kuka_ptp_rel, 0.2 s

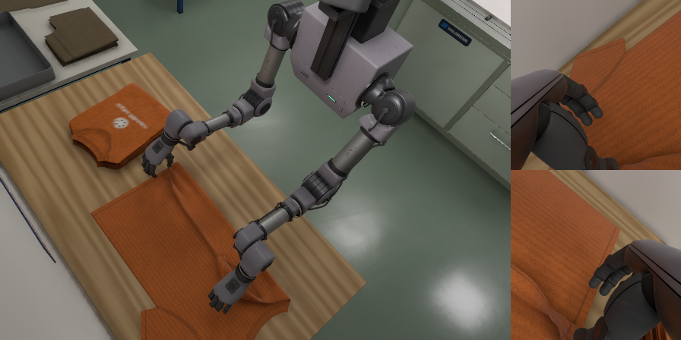R joints 7 -3 94 -3 -67 0, 513 -253 63, -6 0 -100, 100 0 -6, 51, tips 15 14 124, 23 80 126, 5 80 125, -14 80 121, -35 80 109. L joints 25 -2 70 -2 -61 0, 621 253 77, -4 0 -100, -100 1 4, 50, tips 15 -14 124, 23 -79 125, 5 -79 125, -14 -80 121, -35 -80 110. Torso joints 554. Base. Camera 928 443 1362, -45 -31 -84, -74 65 16

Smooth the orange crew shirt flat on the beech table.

R: PTP_REL {A1 0.69, A2 -0.08, A3 0.38, A4 -0.15, A5 0.95, A6 -0.05}
R: GRIP(50.7)
L: PTP_REL {A1 -0.17, A2 -0.03, A3 1.78, A4 -0.02, A5 0.41, A6 -0.07}
L: GRIP(50.1)
